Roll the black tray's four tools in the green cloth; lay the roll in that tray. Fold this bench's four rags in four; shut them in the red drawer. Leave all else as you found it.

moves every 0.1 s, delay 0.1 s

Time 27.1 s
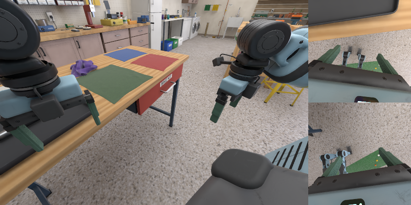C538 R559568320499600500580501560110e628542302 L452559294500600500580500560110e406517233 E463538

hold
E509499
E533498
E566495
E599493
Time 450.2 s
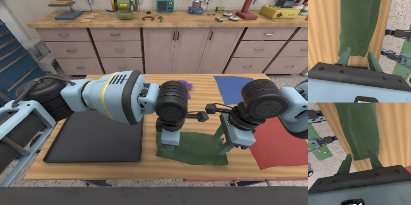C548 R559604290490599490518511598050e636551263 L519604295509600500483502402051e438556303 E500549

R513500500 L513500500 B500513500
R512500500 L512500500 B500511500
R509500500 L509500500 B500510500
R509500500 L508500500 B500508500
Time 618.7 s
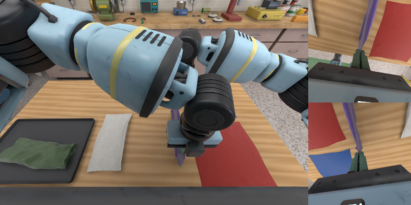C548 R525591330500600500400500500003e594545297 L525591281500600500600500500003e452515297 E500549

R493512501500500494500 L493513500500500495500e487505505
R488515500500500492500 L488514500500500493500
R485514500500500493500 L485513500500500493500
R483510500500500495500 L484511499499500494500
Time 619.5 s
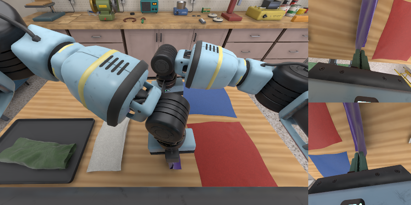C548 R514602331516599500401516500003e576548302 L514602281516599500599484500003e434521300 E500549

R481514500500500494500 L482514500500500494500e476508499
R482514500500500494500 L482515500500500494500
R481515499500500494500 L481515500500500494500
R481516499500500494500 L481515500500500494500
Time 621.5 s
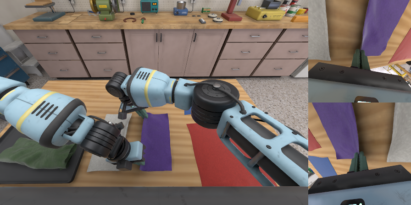C548 R490620331539592500408539501007e537557298 L490621282539592500592461500007e400537294 E500549

R495501500500500503500 L495500500500500503500
R494501500500500505507 L493500500500500505507
R492500500500500507500 L492500500500500508500
R490499501500500510500 L489499500500500510500
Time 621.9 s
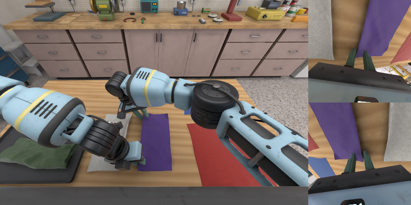C548 R487621331534594500406534501024e538557298 L487621282534594500594466500024e401535294 E500549

R486499500500500512500e511498504 L485499500500500512500
R483497500500500513500 L483497500500500513500
R486488500500500512500 L487488500500500512500
R492480501500500510503 L492480500500500510504e514474499
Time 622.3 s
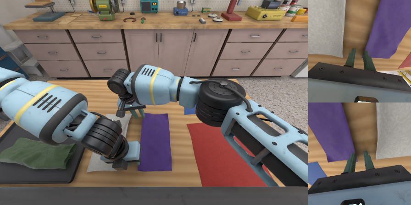C548 R481619331517599500401517500024e543556299 L481619281517599500599483500024e405528295 E500549

R498477500500500508500 L498477500500501508500
R503478499500500506505 L503478499500501506506
R511482498500500505500 L510481497500500505500
R517481497500500504504 L517482496500499504504
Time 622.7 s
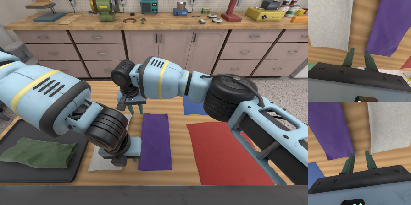C548 R481611331506600500400506501032e551553302 L481611282506600500600494499032e412520296 E500549

R522483496500500504500 L523484494500500504500
R523486496500500503503 L524486493500500503503
R521489496 L521489494500500502500
R516493497499500501500 L515493496
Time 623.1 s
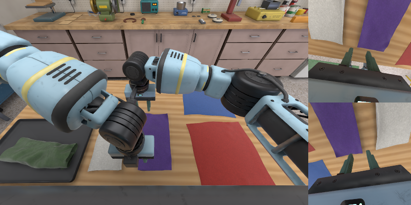C548 R490604330501600500400501500039e563551303 L490604279501600500600499500039e423516298 E500549

R508496499e509500501 L508497498e510495500
R502499500500500500500e504499502
hold
R500500500
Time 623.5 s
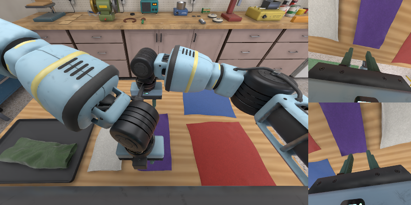C548 R493602328500600500400500500039e567550303 L493602278500600500600500499039e426514297 E500549

hold
hold
B500498500
B500494500
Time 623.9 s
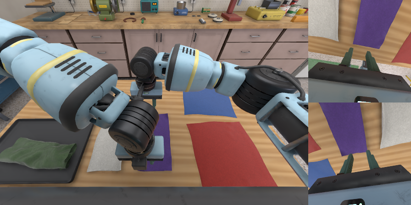C548 R494602328500600500400500500039e567550303 L493602278500600500600500499039e426514297 E500549

B500489500
B500484500
B500478500
B500473500
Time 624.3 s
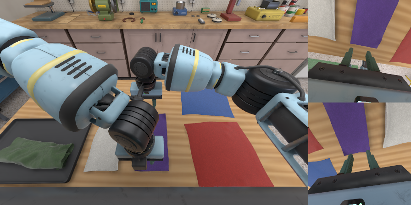C548 R494602328500600500400500500039e568550303 L493602278501600500600499499039e428514297 E500549

B500470499
B500467499
B500465500
B501464500
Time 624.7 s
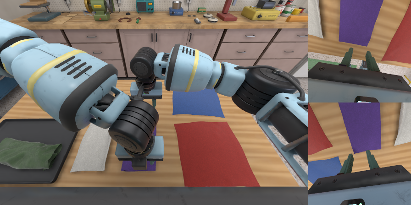C548 R494602328500600500400500500039e568550303 L493602278500600500600500499039e428514297 E500549

B501464500
B500464499
B500466499
B500469500
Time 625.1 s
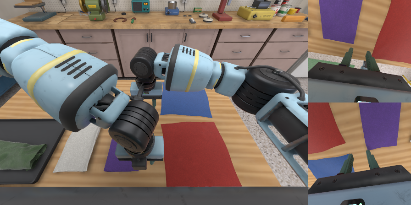C548 R494602328500600500400500500039e568550303 L493602278500600500600500499039e428514297 E500549

B500472500
B500475500
B500480500
B500485500
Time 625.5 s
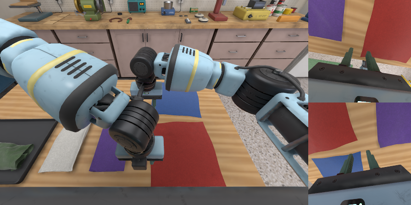C548 R494602328500600500400500500039e567550303 L493602278500600500600500499039e427514297 E500549

B500491500
hold
hold
hold
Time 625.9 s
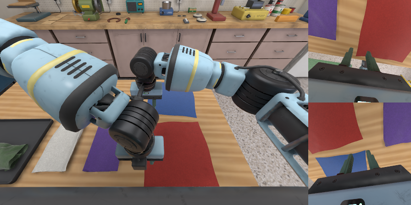C548 R493602328500600500400500500039e566550303 L493602278500600500600500499039e426514297 E500549

hold
hold
R505502498 L505502498
R509504497 L510504496
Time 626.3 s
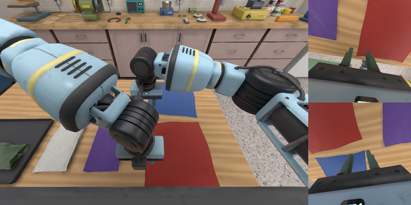C548 R494602328500600500400500500039e567550303 L493602278500600500600500499039e427514297 E500549

R514506495500499500500 L516506494500499500500
R518507494 L520507493
R521509492500499500500 L523508492500499500500
R523510491 L525509491
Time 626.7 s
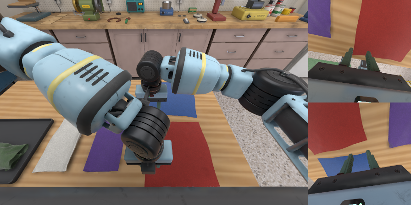C548 R500604326500600500400500499039e575552302 L500604275500600500600500500039e437516299 E500549

R525510491500499500500 L526510490500499500500
R525510492 L527510490e534506499
R524510491500499500500 L526510490500499500500
R523510491 L525509491500499500500
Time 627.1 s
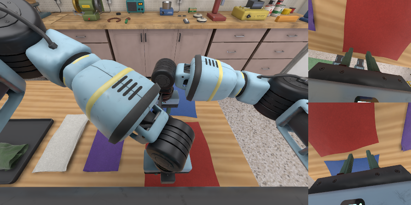C548 R511608322500600500400500498039e586555299 L512609270500600500600500502039e451519299 E500549

R521508493500499500500 L522508492500499500500
R518507494e517500494 L519507493500499500500
R514506495 L515506494
R510504496500499500500 L511504495
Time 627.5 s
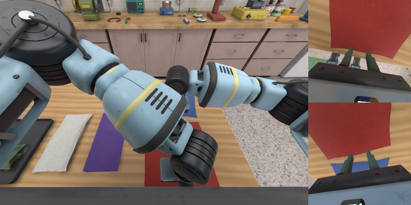C548 R519612319500600500400500497039e594556296 L521612267500600500600500503039e460523298 E500549

R505503498 L506502498
hold
R500500500
hold
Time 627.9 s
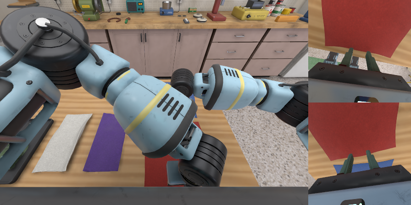C548 R521613318500600500400500496039e596556296 L523613266500600500600500503039e462524297 E500549

R500500500 L500501500
R500503500 L500503500500499500500
R500507501 L501507501
R501511501 L502510503
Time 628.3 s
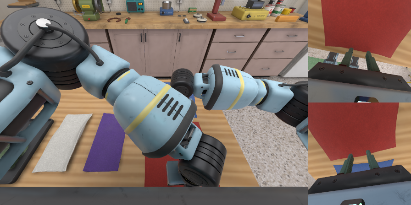C548 R521614318500600500400500496039e596557296 L523614266500600500600500504039e462524297 E500549

R501512501499499499500 L502513503500499500500
R501513501 L503513503
R500512501500499500500 L502513503
R500511501 L502511503500499499500
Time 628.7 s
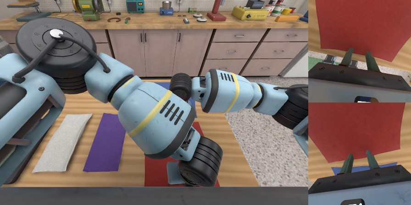C548 R522619318501600499400501495039e595559295 L524619268500600500600500505039e464528298 E500549

R500508501 L502508502
R500504501 L501504501
hold
hold
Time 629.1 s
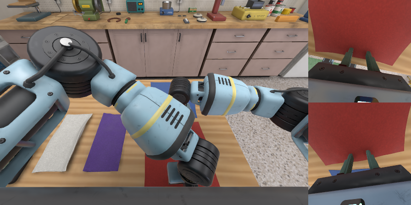C548 R522622319500600500400500495039e595560295 L525622268500600500600500506039e464530298 E500549

hold
R500502499 L500501500
R500503500 L500502500
R500503500 L500502500
R500503500 L500502500
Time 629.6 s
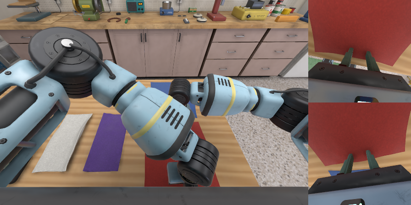C548 R522623319500600500400500495039e595561295 L525623268500600500600500506039e464530298 E500549

R500504500 L500503500
R500504500500500500495 L500503500500500500495
R500504500 L500503500
R501504500500500500497 L500503500500500500497
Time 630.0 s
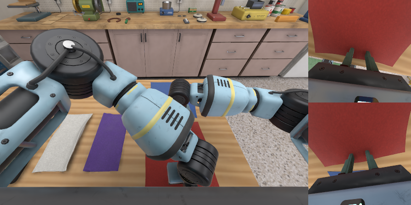C548 R521623319500600500400500495034e595561295 L525623269500600500600500506034e465531298 E500549

R501504500500500499490
R502503500500500499495 L500502500500500500495
R502503500499500499504
hold
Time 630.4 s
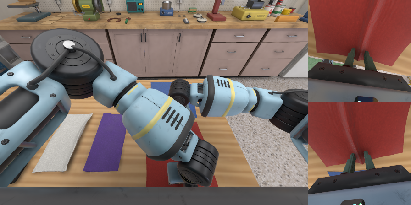C548 R522623319500600500400500494029e595561295 L525623268500600500600500506027e465531298 E500549

hold
R500503500500500500492 L500503501500500500495
hold
R501503500500500499500 L500502500
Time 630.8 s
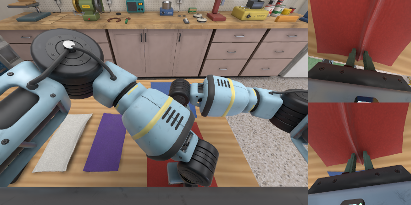C548 R521623319500600500400500494021e595562295 L525623268500600500600500506023e465531298 E500549

hold
R501503500500500499496 L500502501500500500494
hold
R502503500499500500493 L500503500500500500494
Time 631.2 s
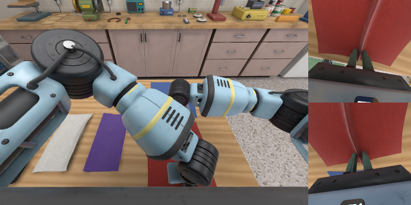C548 R521623319500600500400500494012e595561295 L525623268500600500600500506012e465531298 E500549

hold
L500502500
R501504500
R501504500500500499495 L500502500500500500494
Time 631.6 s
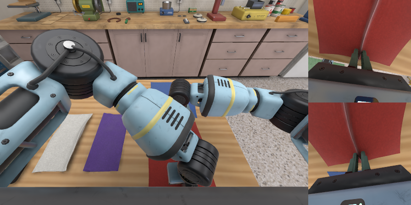C548 R521623319500600500400500494011e595562295 L525623268500600500600500506011e465531298 E500549

R501503500500500499495 L500503500500500500494
hold
hold
L499502501
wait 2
L500503500
R501504500
hold
L500502500
R501503500
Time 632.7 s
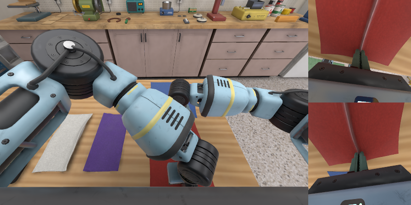C548 R521623319500600500400500494003e595561295 L525623268500600500600500506003e465531298 E500549

hold
hold
L500503500
hold
hold
R501504500 L500502500
hold
hold
R501503500
L500503501
hold
hold
R501504500 L500502500
hold
hold
R501503500
L500503501
hold
hold
R501504500 L500502500
hold
hold
R501503500
L500503501
hold
hold
R501504500 L500502500
hold
hold
hold
R501503500 L500503501
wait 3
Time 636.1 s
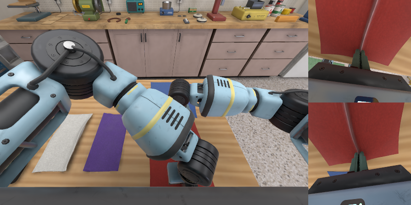C548 R521623319500600500400500494003e595562295 L525623268500600500600500506003e465531298 E500549

R501504500 L500502500
hold
hold
R501503500
L500503501
hold
hold
R501504500
L500502500
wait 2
R502497500 L499496501
R502490501 L499489501
R501481502500501500500 L500481502
R500475501 L499476502500501500500
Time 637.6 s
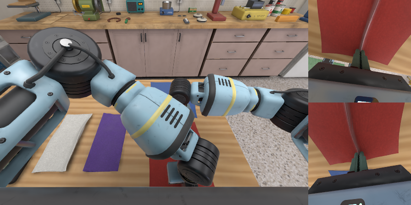C548 R522620319500600500400500494003e595559295 L525620268500600500600500506003e463528298 E500549

R500472501 L499474502
R501471502 L499472503
R501469504 L500469505e492481497
R501466506500501500500 L500467506500501500500
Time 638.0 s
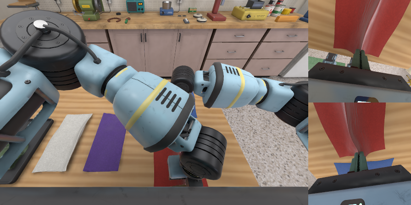C548 R522607320500600500400500495003e596554296 L524606270500600500600500505003e459521298 E500549

R501467507500502500500 L499468507
R501473508 L498473508500502501500
R502478513499502500500 L498478514500503501500
R502483517500503500500e496488502 L498484517500503500500
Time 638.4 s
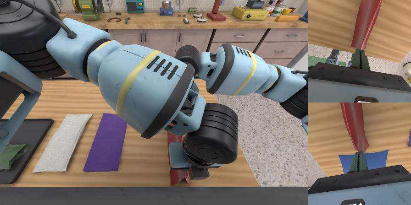C548 R523595323500600500400500497003e595547297 L524595273500600500600500503003e454516297 E500549

R502488517500503500500e496490502 L498488518500502500500
R502492514500502500500e495493502 L498491514500502500500
R502497508 L499496508
hold
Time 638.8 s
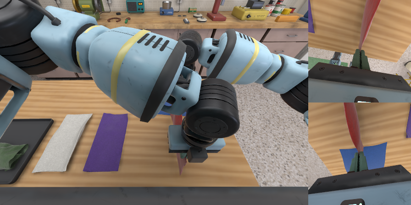C548 R524590330501600500400501501003e593544298 L523590280500600500600500500003e451515297 E500549

hold
hold
hold
hold
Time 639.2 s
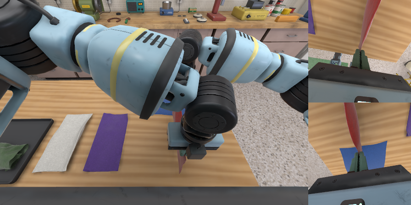C548 R524590330500600500400500501003e593544298 L523590280500600500600500500003e451515297 E500549

R500500500
hold
hold
hold
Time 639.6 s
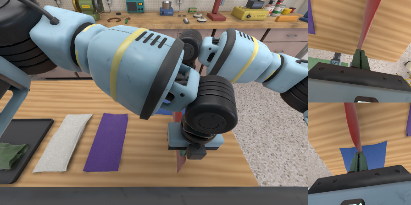C548 R524590330500600500400501501003e593544298 L523590280500600500600500500003e451515297 E500549

hold
hold
hold
hold
